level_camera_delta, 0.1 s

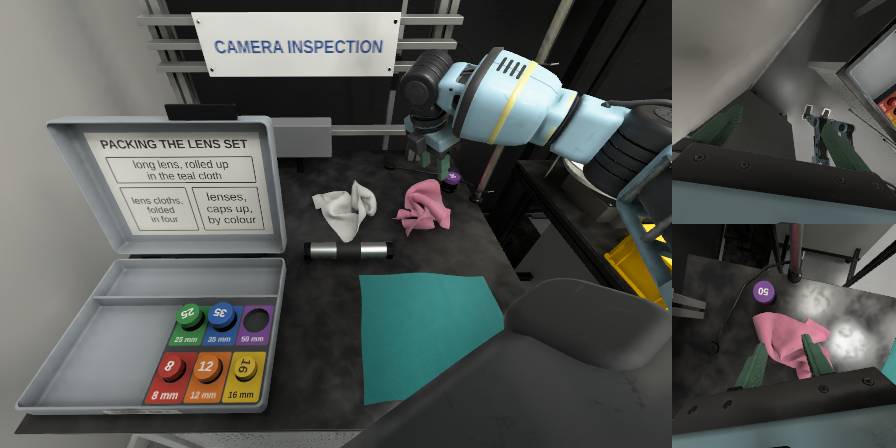R 221 354 534, 33 93 15, 44 -1 -90, 49. L -545 183 -83, 0 100 0, 87 0 50, 110. Base. Head -30 45. Camera 466, 0 71 71, 100 0 0

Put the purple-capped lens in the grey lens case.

R519501519500516499505 L500500500 B500500500
